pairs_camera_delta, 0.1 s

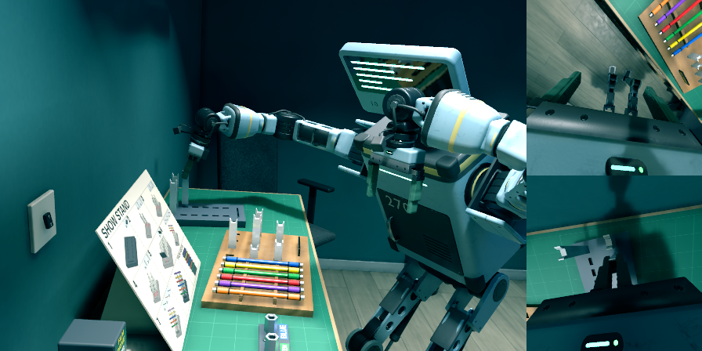R -272 -4 1655, -41 89 22, -9 -28 96, 9. L 281 52 1045, -7 96 27, -52 -26 81, 110. Base. Camera 601, 6 -96 -27

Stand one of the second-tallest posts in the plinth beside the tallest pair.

R: position x=+0 y=+4 z=+0 grip=-9 | base forward=+0 left=+0 turn_left=+0.0
